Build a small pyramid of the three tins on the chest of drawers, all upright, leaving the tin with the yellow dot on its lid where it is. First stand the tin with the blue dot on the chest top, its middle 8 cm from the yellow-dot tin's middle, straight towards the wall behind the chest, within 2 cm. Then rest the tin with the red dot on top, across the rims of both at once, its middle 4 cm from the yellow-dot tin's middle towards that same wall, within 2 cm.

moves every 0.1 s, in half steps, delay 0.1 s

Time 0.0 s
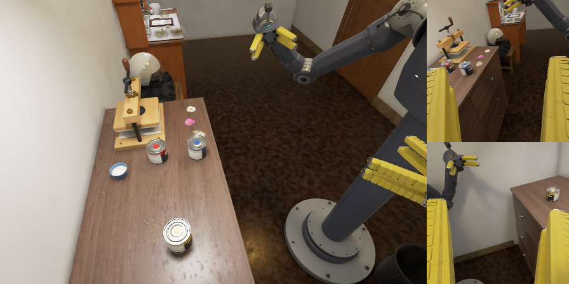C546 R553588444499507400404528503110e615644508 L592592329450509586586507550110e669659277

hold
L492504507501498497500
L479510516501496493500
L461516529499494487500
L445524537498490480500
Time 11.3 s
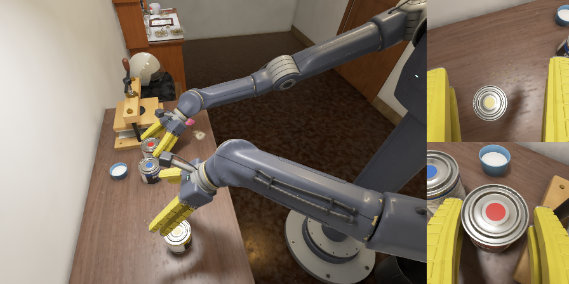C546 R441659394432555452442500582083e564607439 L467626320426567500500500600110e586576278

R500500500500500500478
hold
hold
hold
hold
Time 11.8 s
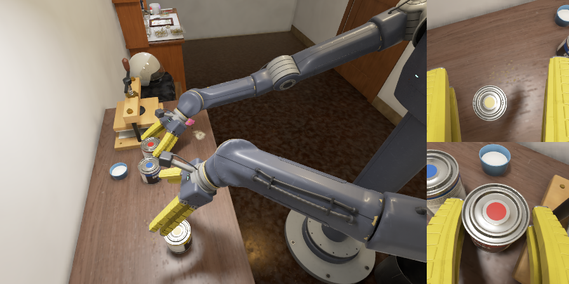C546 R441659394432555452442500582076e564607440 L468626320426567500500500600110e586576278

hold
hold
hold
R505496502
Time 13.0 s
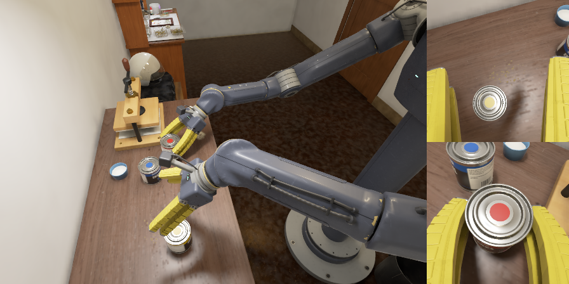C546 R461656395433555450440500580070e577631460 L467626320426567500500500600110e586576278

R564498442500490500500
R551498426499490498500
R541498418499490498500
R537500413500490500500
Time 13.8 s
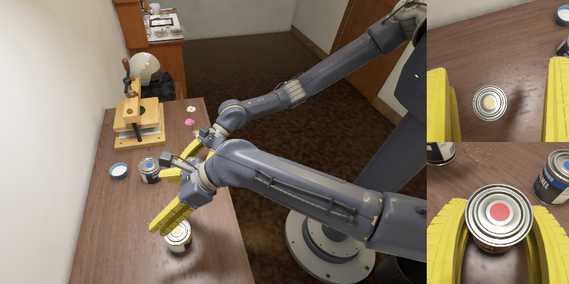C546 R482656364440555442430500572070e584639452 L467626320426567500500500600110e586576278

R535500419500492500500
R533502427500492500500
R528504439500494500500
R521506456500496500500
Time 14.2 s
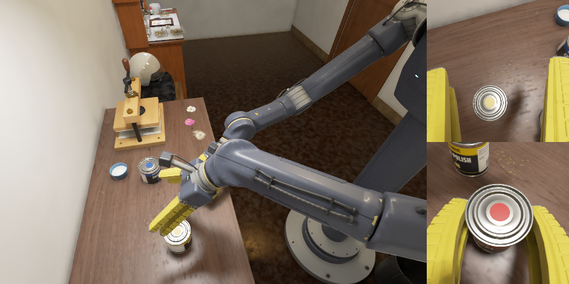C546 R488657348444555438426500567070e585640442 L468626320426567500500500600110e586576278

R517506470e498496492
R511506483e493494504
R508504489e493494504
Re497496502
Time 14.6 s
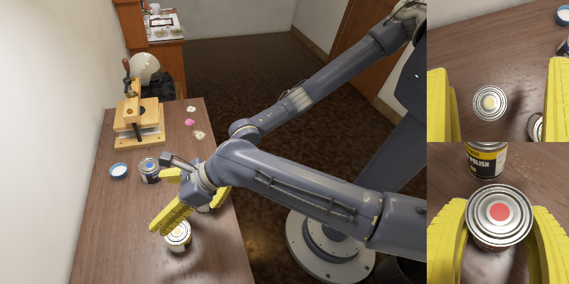C546 R492659342444555438426500567070e585640439 L467626320426567500500500600110e586576278

hold
R500500500
hold
R500502500500500500523
hold
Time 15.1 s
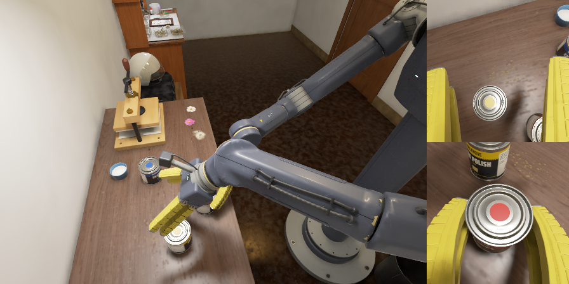C546 R492659341444555438425500567070e584639439 L468626320426567500500500600110e586576278

hold
hold
hold
hold
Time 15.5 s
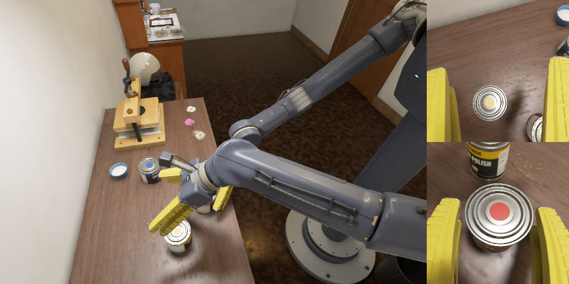C546 R492659341444555438425500567094e584639439 L468626320426567500500500600110e586576278

hold
hold
R506478506e488490520
R510456515e478480539
R509436532e475476553
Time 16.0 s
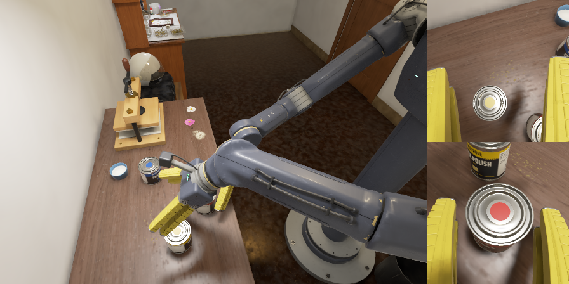C546 R492658342444555438425500567096e584639441 L467626320426567500500500600110e586576278

R501432547500500500504
R477442565500506500500
R451464577498512501500
R436482583498514501500
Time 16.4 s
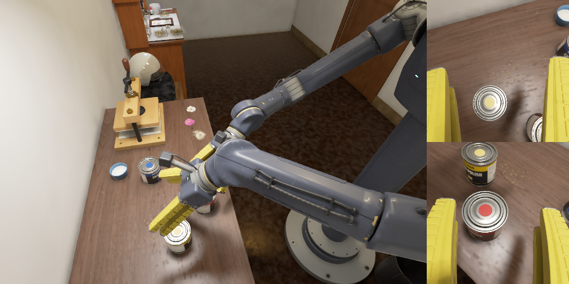C546 R492644351443555439427499568096e579634451 L468626320426567500500500600110e586576278

R429492583498514501500
R422502578498516501500
R419510568499516503500
R423514552499514503500
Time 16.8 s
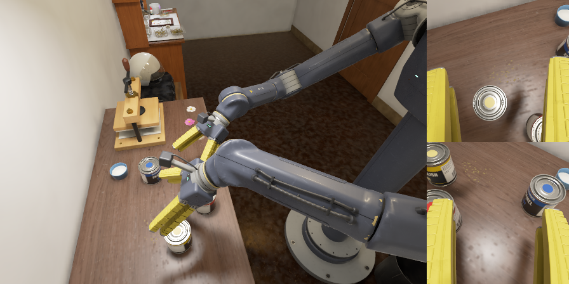C546 R477642368436553445435500576101e577630458 L468626320426567500500500600110e586576278

R434516537497512504500
R448516522499510503500
R466514512499508503500
R482506505
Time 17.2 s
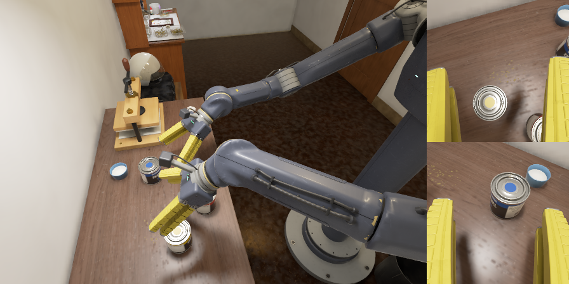C546 R463646377431552450441500581101e574627455 L468626320426567500500500600110e586576278

hold
hold
hold
hold
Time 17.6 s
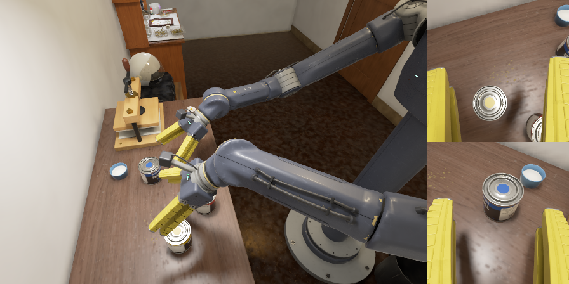C546 R460646378429551451443500582101e574627454 L468626320426567500500500600110e586576278

hold
R489512492500502500500
R476524486498506501500
R465534478497508504500
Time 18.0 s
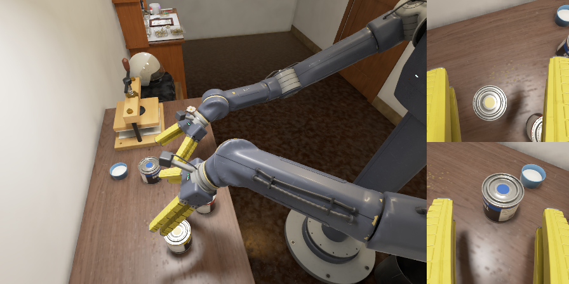C546 R459648377429551451444500583101e574627453 L468626320426567500500500600110e586576278

R458538478497512506500
R451538474497514506500
R450534475495516507500
R456522479498514508500
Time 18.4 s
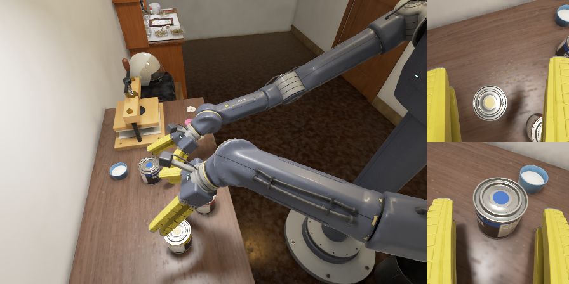C546 R449655372423547456450500587101e572623439 L467626320426567500500500600110e586576278

R468516483498512505500
R478508489497508504500
R485506494499506503500
hold
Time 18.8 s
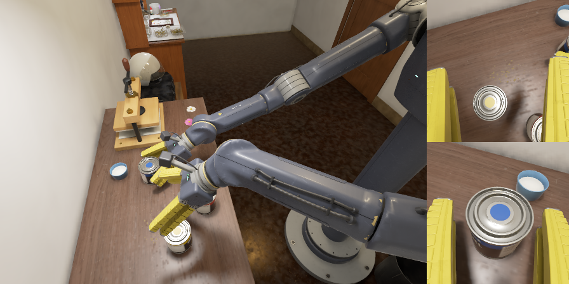C546 R443659369419543460456501590101e569613425 L468626320426567500500500600110e586576278

hold
R498502501
R499500498500500500460
hold
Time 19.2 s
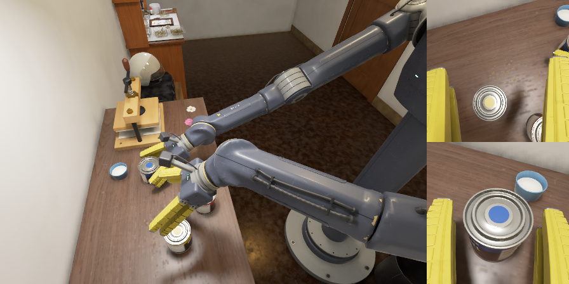C546 R443659369418543461457500590101e568610422 L467626320426567500500500600110e586576278

hold
hold
hold
hold
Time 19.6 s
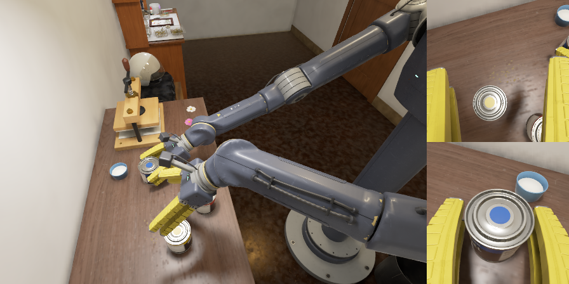C546 R443659368418543461457500590075e568610422 L468626320426567500500500600110e586576278

hold
hold
hold
hold
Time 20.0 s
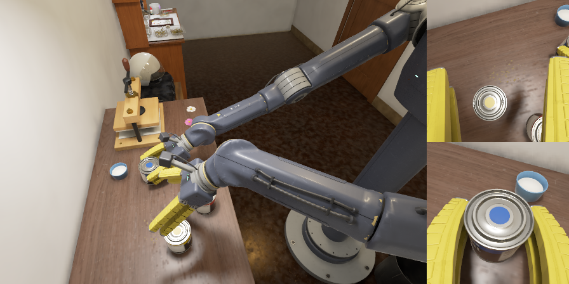C546 R443659369418543461457500590071e568610422 L468626320426567500500500600110e586576278

R505496502500498500500
R516494500500494500500
R530490500500488500500
R543490495498484501500
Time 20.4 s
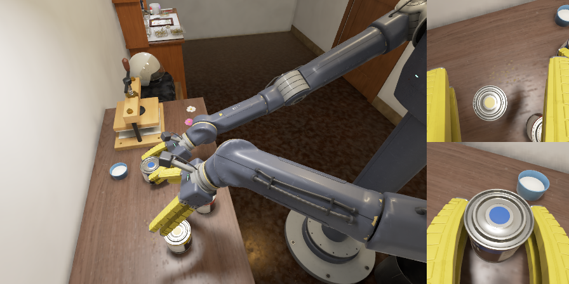C546 R445658369419543459455500589071e570614425 L467626320426567500500500600110e586576278

R556494490498480501500
R563498486499478503500
R554502486500482500500
R542506488500486500500
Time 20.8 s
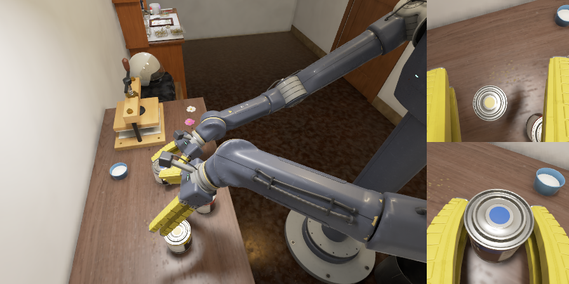C546 R456658367425543449444500583071e575627438 L467626320426567500500500600110e586576278

R526504493
R515506498500496500500
R506500499
hold
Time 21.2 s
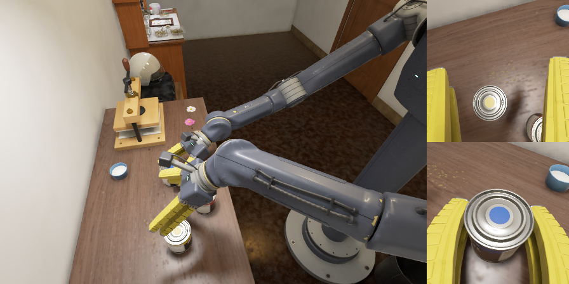C546 R461659365428543446440500580071e577631443 L468626320426567500500500600110e586576278

hold
R500502500500500500523
hold
hold
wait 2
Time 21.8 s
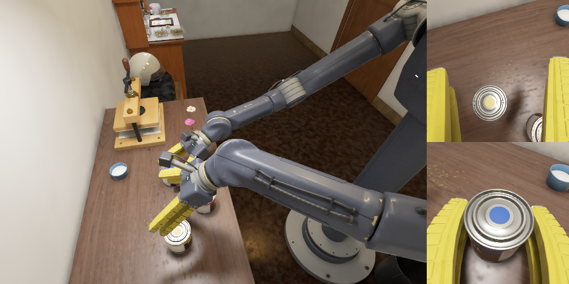C546 R461659365428543445440500580077e577631443 L468626320426567500500500600110e586576278

hold
hold
hold
hold
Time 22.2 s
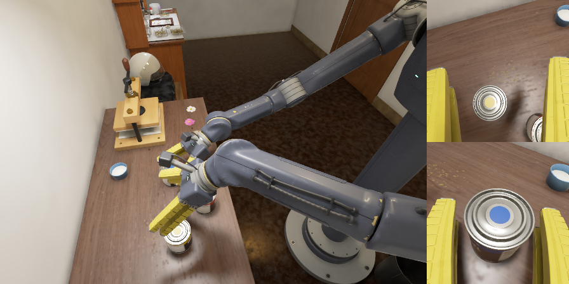C546 R461659365428543446440500580096e577631443 L468626320426567500500500600110e586576278

hold
R512488509500500500514 L501502506
R527474519501500497500 L502504512
R539462533503500496500 L505506522500502500500
R546454541503500496500 L508508530500504500500
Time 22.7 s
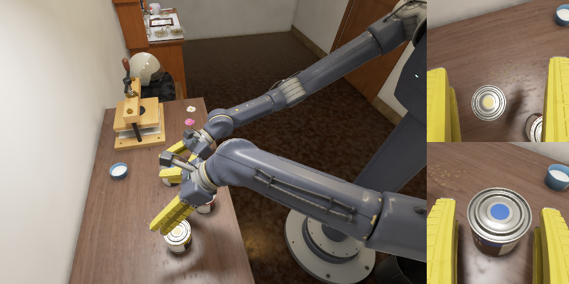C546 R464656367428543446440500580096e579633447 L468626321426567500500500600110e586576278

R550452552503500494500 L511512540499504498500
R548454562503500494500 L512516551499504498500
R543460572503500494500 L514520563500506500500
R539468579503500494500 L519522572500508500500
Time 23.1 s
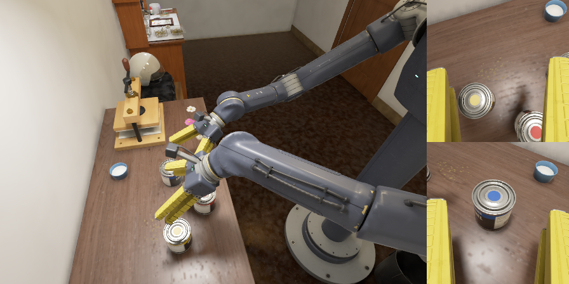C546 R474646378429547447441500580110e582636462 L470629329426567502503500600110e585577281

R533470585505500493500 L520524581500508500500
R531472585505500493500 L519526588499508498500
R531472585505500493500 L517532589499508498500e483512544
R530474584503502494500 L514534586500508500500e482514546
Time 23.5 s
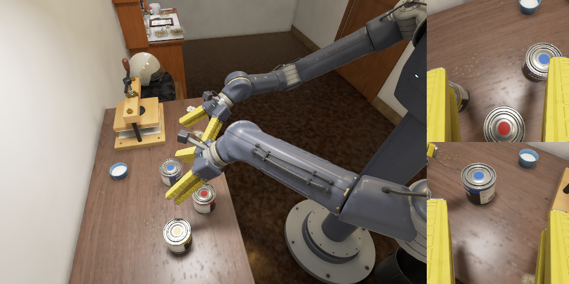C546 R482640395431552450441500581110e584634480 L474634346427568506508500600110e582581287

R527476574504502495500 L507534574500508500500
R523480563504500495500 L500532562499508498500
R516484546 L496526541
R511490533503500496500 L494522526
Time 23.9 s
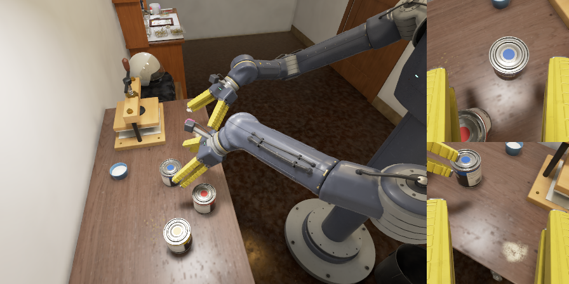C546 R488635411432556452442500582110e588630495 L475641362427568510514501599110e579584297

R506496515 L497512511502502499500
hold
hold
hold
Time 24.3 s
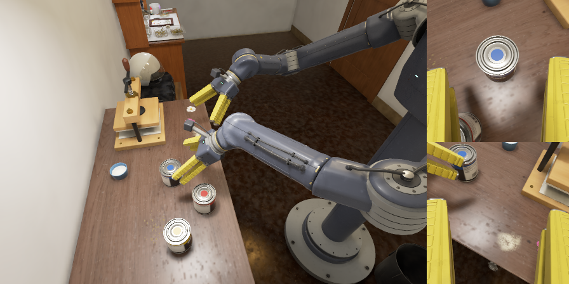C546 R489633415433557453442500582110e588628499 L475644365428569511516500599110e578586300

L488512502
R500500500 L472526504
L458544507501500502500
L452552508
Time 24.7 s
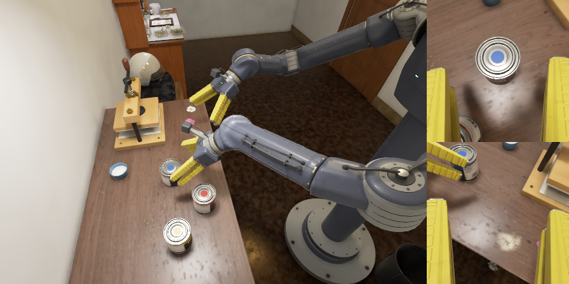C546 R489633415433557453443500582110e588628498 L472646366428569511516500599110e578588303

L454548507
L461538508
L473524506
L483518503
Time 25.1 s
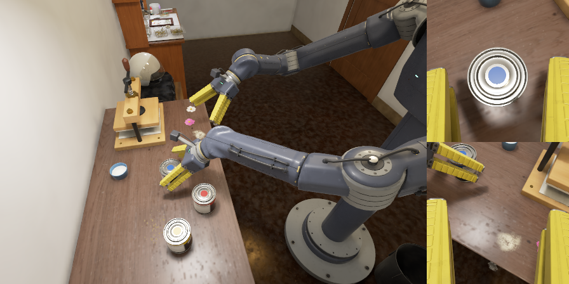C546 R489633415433557453443500582110e588628498 L463656367428568512516499599110e577595316

L491508500
hold
hold
L500500500498500501460
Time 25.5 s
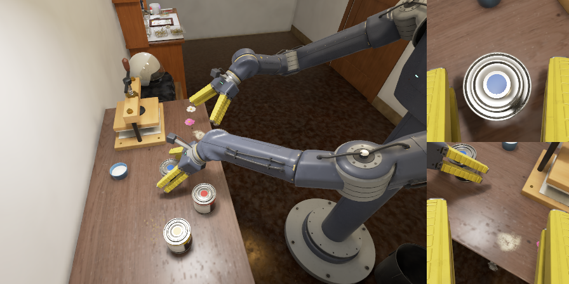C546 R489633415433557453442500582110e588628498 L460658368428568512516500599110e576596321

L500500500500500500460
L500500500500500500460
hold
hold
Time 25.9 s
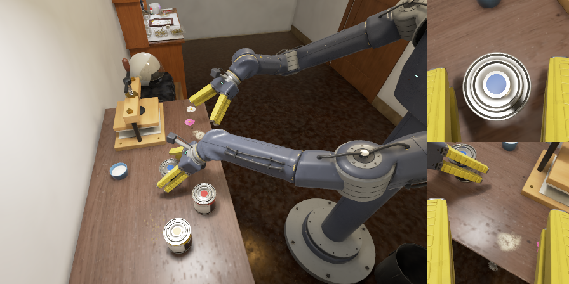C546 R489633415433557453442500582110e588628499 L460658368428568512516500599110e576596321

L500500500500500500460
L500500500500500500471
hold
hold
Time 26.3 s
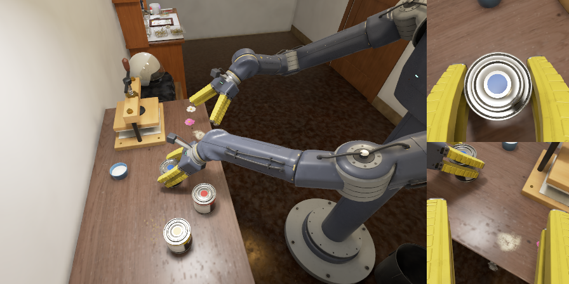C546 R489633415433557453442500582110e588628499 L460658368427568511516500599072e576596321

hold
hold
hold
hold
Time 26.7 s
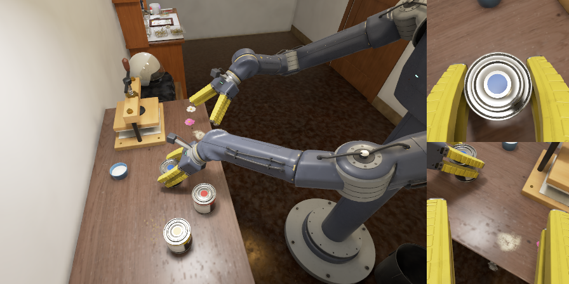C546 R489633415433557453442500582110e588628499 L460658368427568512516500599071e577596321

hold
L496494493
L495486482500498500500
L490482466500496500500
L487482452500494500500
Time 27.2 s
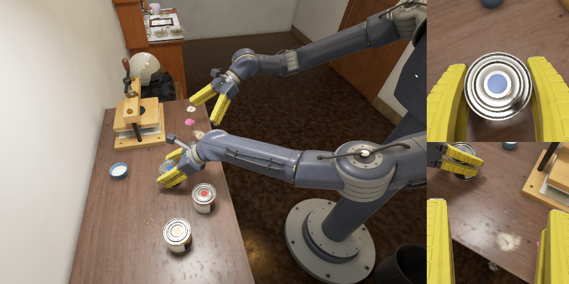C546 R489633415433557453442500582110e588628499 L460657366427568511515500599071e576596320

L481486437500490500500
L477490426500486500500
L475494418500484500500
L477496417500484500500
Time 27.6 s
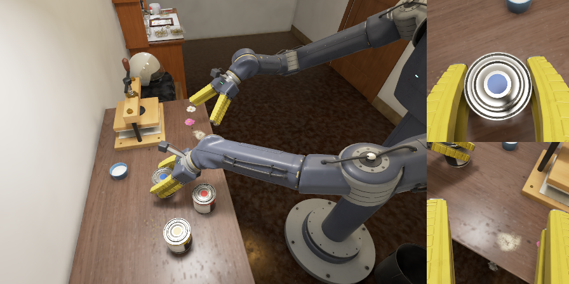C546 R489633415433557453442500582110e588628499 L456655353427568506508500600071e576594317

L479496418499484498500
L484496417499484498500
L488496417498484501500
L493498417498484501500
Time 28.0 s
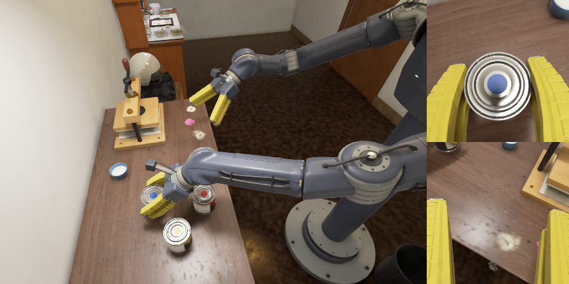C546 R489633415433557453442500582110e588628499 L451654336427569498497500600071e576593317

L498498426500486500500
L501498440500490500500
L503498455500492500500
L502498471
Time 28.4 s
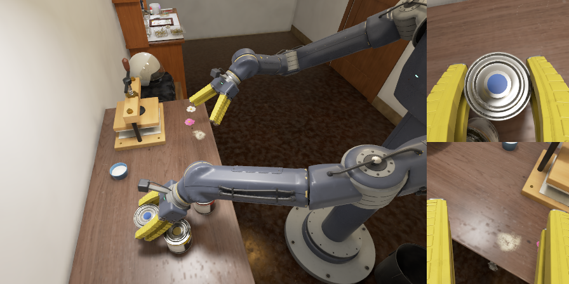C546 R489633415433557453442500582110e588628499 L451654320428568491487500599071e577593314

L501498486
L502498495500498500500
hold
hold
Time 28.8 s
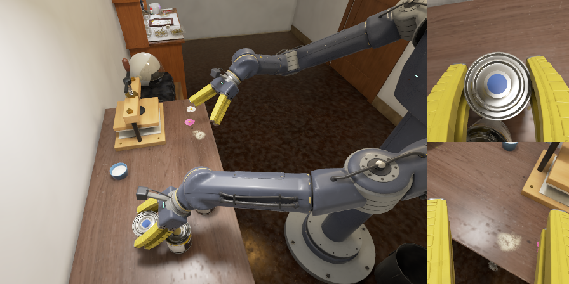C546 R489633415433557453442500582110e588628499 L451654316428568489485500599071e577593312

L501500493
L502504483500498500500
L504508470500496500500
L505512468498496501500
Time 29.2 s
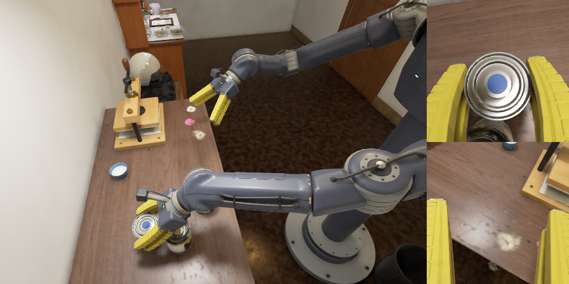C546 R489633415433557453442500582110e588628499 L451654314428568488484500599071e577593312

L503514473
L503514485
L501510493
L501506497
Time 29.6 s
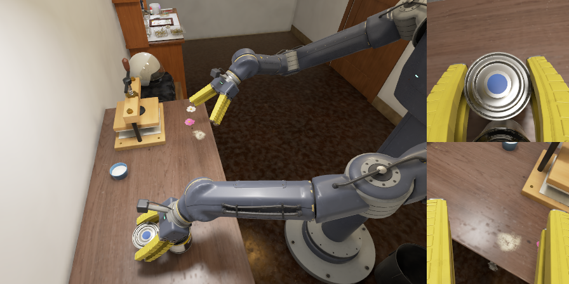C546 R489633415433557453442500582110e588628499 L452657309428568487482501598071e578595311

hold
hold
L500500500500500500524
hold
hold
